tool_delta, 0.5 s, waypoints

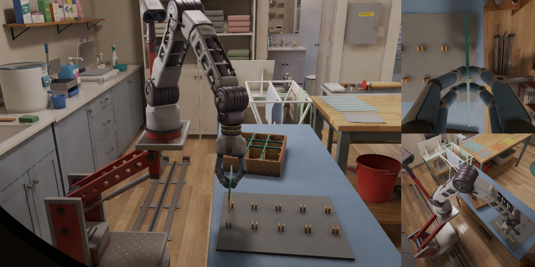R 79 491 951, -2 99 -11, -99 0 12, 0, tips 18 -8 146, 18 8 146, -18 8 147, -18 -8 146. Base. Camera 620, -1 33 94, 100 2 0

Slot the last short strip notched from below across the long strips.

R328463468509501431500t500512494i500481491m500480490r500518491 B500500500
